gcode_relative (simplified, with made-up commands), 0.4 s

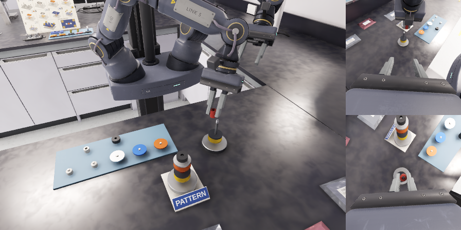R 545 32 143, 22 -30 -93, -80 -59 0, 17. L 416 236 219, 43 -61 -67, -82 -57 0, 53. Base. Camera 961 -252 528, -73 27 -63, 37 93 -3

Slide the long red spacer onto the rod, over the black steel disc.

T1 G91 G1 X4.0 Y13.3 Z-4.3 A0.0 B0.0 C0.0 S8.8
